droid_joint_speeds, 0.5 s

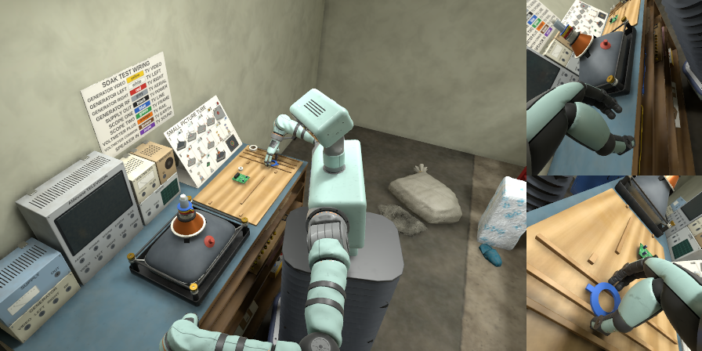R joints -9 53 30 86 129 -112 -47, 305 -530 804, 0 0 -100, 46 89 0, 50, tips 13 8 105, 20 71 105, 5 71 105. L joints -9 89 16 95 151 -90 -44, 378 464 953, -1 0 -100, -37 93 0, 36, tips 13 -15 104, 20 -63 106, 6 -64 105. Torso joints 222. Base. Camera 133 874 1868, 12 -77 -63, -99 -16 0

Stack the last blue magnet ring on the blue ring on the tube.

[0.00, 0.00, 0.00, 0.00, 0.00, 0.00, 0.00, 0.49, 0.000, 0.005, 0.000, 0.000, -0.014, 0.000, 0.000, -0.013, 0.000, 0.00, 0.00, 0.00, 0.00, 0.00, 0.00, 0.00, 0.55, 0.000, 0.000, 0.000, 0.000, 0.000, 0.000, 0.000, 0.000, 0.000, 0.000, 0.000, 0.000, 0.000]
